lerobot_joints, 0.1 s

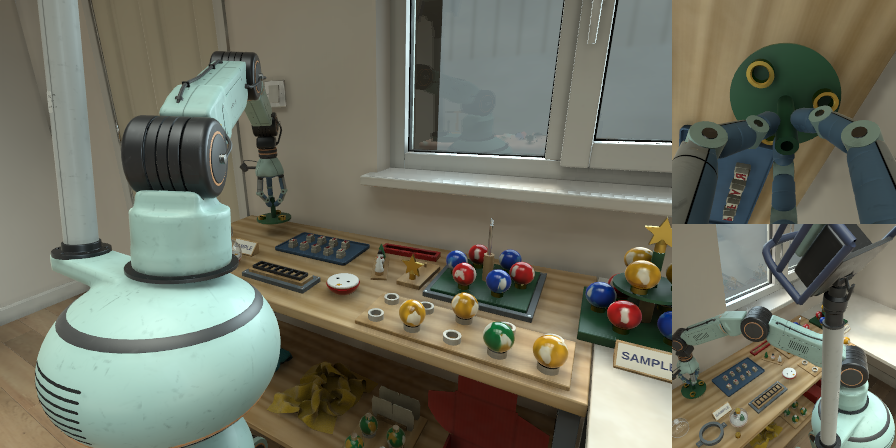R joints -32 58 53 -5 61 45, 550 359 109, 1 1 -100, 98 -20 0, 11, tips 0 -12 146, 14 7 146, -11 6 146. Torso joints 267. Base. Camera -394 -516 450, 79 52 -32, 54 -84 -4
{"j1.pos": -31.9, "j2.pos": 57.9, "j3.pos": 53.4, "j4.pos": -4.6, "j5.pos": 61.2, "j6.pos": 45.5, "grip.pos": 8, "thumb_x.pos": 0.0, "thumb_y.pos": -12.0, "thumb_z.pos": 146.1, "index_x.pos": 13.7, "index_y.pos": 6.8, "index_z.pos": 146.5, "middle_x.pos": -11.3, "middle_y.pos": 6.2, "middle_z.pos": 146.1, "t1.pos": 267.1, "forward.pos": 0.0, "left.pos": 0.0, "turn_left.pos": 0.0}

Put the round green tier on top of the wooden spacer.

{"j1.pos": -29.0, "j2.pos": 50.5, "j3.pos": 63.5, "j4.pos": -4.3, "j5.pos": 58.3, "j6.pos": 41.8, "grip.pos": 0, "thumb_x.pos": 0.0, "thumb_y.pos": -1.0, "thumb_z.pos": 140.1, "index_x.pos": -2.8, "index_y.pos": -3.2, "index_z.pos": 137.0, "middle_x.pos": 3.2, "middle_y.pos": -0.8, "middle_z.pos": 137.6, "t1.pos": 267.1, "forward.pos": -0.1, "left.pos": -0.2, "turn_left.pos": 0.0}
